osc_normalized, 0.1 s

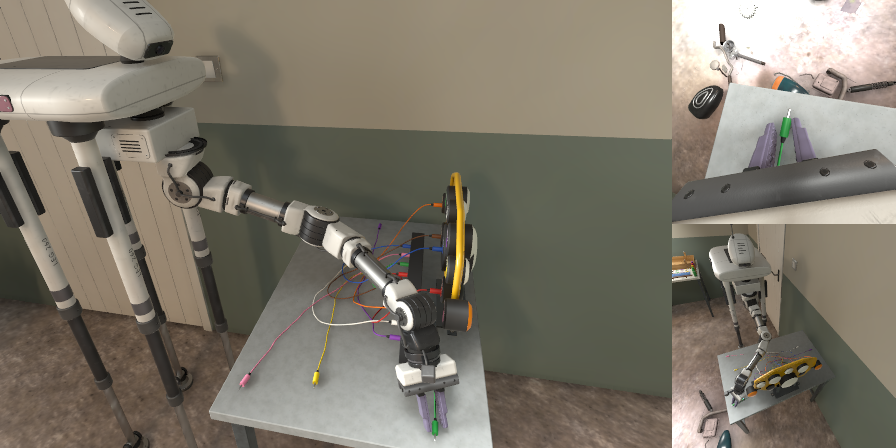R 905 -337 769, 26 -44 -86, -91 -40 -7, 22. Base. Camera 843 -855 1517, -20 84 -50, 98 22 -3

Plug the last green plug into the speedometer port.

[-0.001, -0.002, -0.002, 0.000, 0.000, 0.000, 0.60, 0.000, 0.000, 0.000]
